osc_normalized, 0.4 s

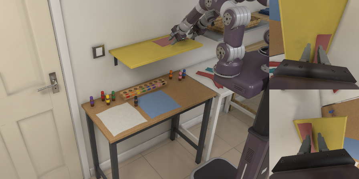R 573 -78 404, 64 0 -77, -77 1 -64, 26. L 575 102 402, 63 1 -77, 77 0 63, 26. Base. Camera -598 1159 1027, 71 -45 -54, -55 -84 -2

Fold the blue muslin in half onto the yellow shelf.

[-0.016, 0.000, 0.006, 0.002, 0.033, 0.000, 0.34, -0.019, 0.003, 0.004, 0.002, 0.032, 0.000, 0.34, 0.000, 0.000, 0.000]
